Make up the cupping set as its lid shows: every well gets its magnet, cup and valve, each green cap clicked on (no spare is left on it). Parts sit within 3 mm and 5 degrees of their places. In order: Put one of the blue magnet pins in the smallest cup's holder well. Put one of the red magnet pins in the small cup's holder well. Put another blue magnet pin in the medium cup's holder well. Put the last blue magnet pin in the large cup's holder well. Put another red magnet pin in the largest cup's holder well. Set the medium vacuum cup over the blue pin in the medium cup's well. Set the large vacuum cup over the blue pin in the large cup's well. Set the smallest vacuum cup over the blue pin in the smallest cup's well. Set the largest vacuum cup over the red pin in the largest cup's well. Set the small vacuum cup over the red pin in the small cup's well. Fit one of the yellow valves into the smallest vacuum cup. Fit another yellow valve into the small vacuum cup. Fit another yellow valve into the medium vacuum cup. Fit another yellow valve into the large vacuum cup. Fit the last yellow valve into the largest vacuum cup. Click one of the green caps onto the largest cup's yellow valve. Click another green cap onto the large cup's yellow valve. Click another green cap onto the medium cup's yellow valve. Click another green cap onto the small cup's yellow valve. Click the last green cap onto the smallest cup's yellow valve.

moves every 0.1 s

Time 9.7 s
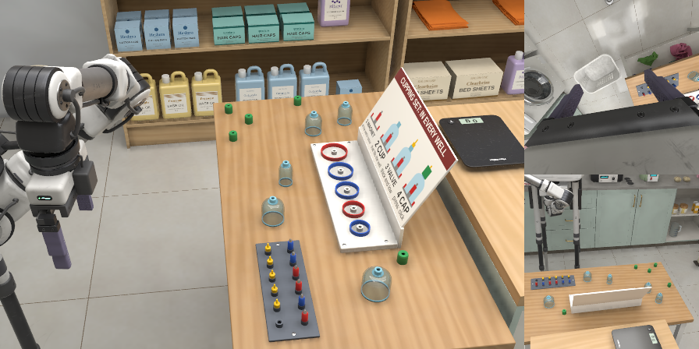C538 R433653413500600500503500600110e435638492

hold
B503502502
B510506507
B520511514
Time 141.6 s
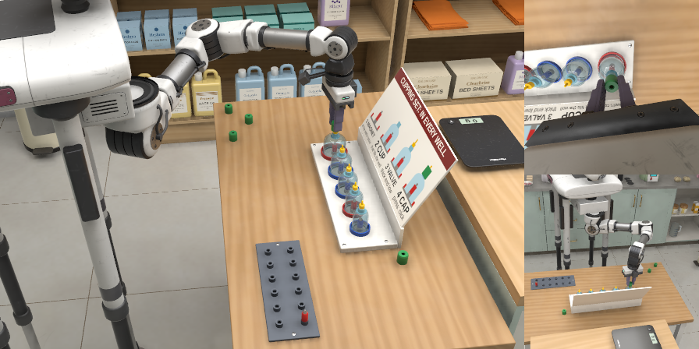C538 R545723587500600500476500597023e462676621

R500512500500508500500
R500508499500516500500
R500504500500520500500
R500503500500519500500
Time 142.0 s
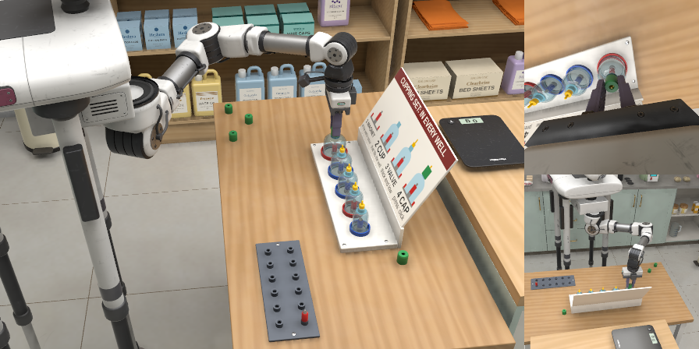C538 R545727587500600500494500600023e462679621

R500501500500512500500
hold
R500500500500501500500
hold
hold
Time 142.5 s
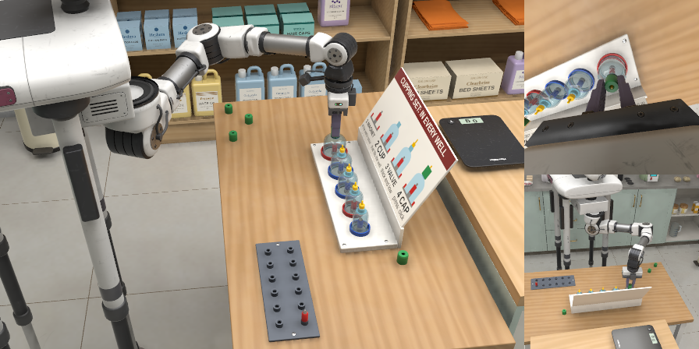C538 R545727587500600500506500600023e463679621

R500503500
R500506500
R500508500
R500510500
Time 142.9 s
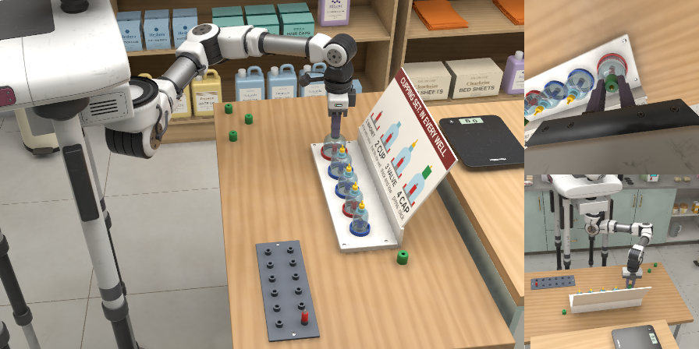C538 R545727587500600500505500600023e462680622

R500511500
R500509500
R500500500
R500491500
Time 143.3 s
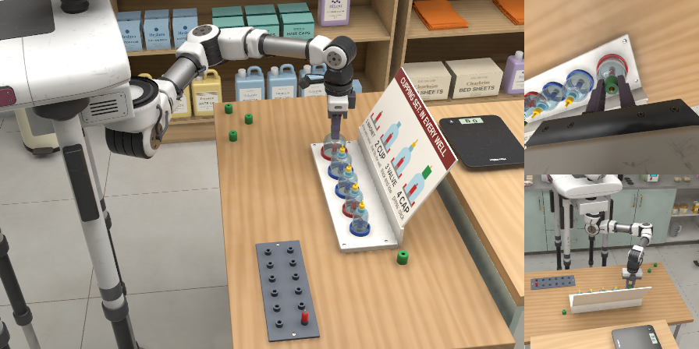C538 R545729587500600500505500600022e462680622

R500489500
hold
hold
hold
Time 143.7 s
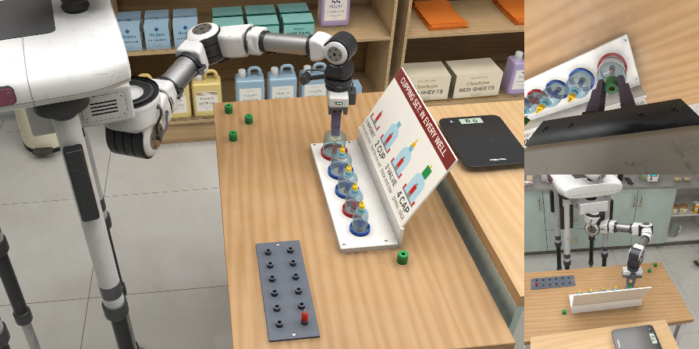C538 R545726587500600500505500600022e462679621

hold
R500505500
R500509500500500500510
R500508500
hold
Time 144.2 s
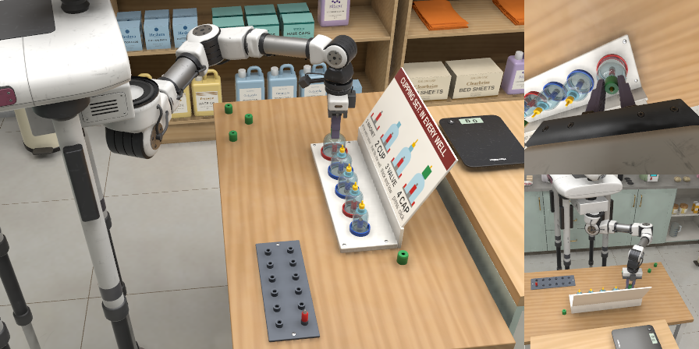C538 R545729587500600500505500600029e462680622

hold
R500499500
R500494500
R496489501500500500506
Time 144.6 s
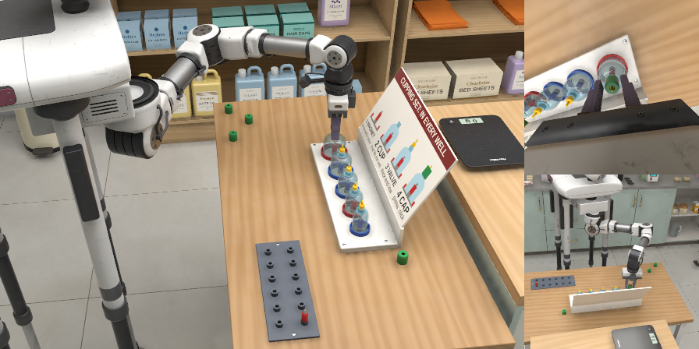C538 R545728587500600500505500600032e462680622

R482488505500499500500
R467490509500498500500
R456491513500496500500
R451493516500494500500
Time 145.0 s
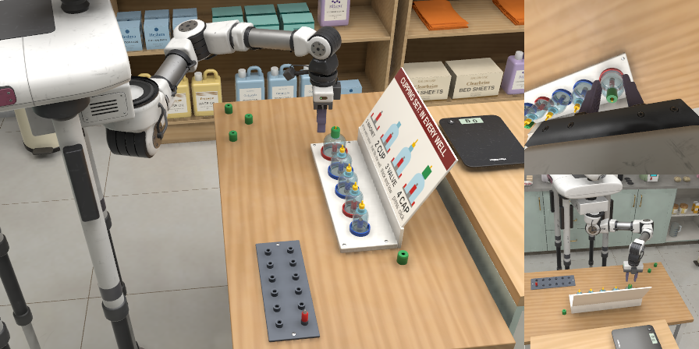C538 R533723590500600500502500600038e451678625

R450495518500492500500
R450497519500491500500
R451497521500491501500
R451498524500490501500
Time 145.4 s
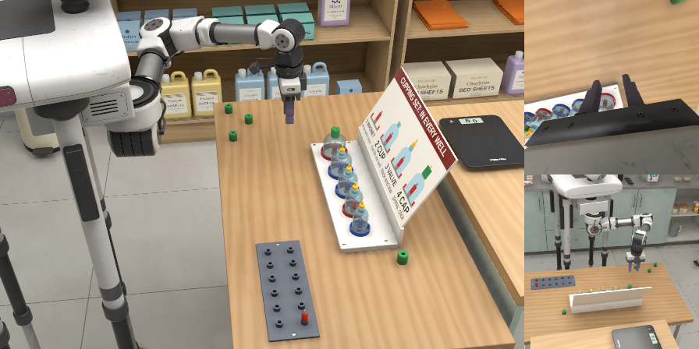C538 R515722597501600500492500600038e429678629

R453499526500490501500
R455501529500490501500e446497493
R459503533500490501500e448491489
R463505537500491500500e454494487
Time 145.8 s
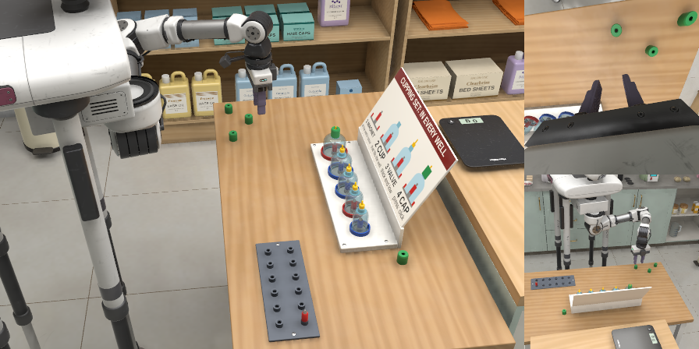C538 R496721608500600500478500597038e406678626

R472511541500492500500
R482516544500493500500
R494525540500495501500
R503530532500497500500
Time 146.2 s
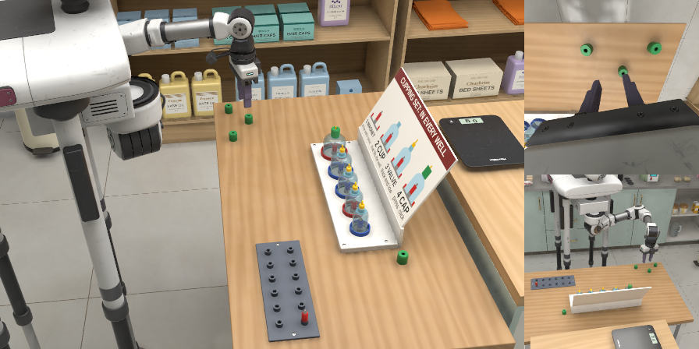C538 R485728627500600500466500594038e396681623

R506528519
R505521508501499500500
R502511502
hold
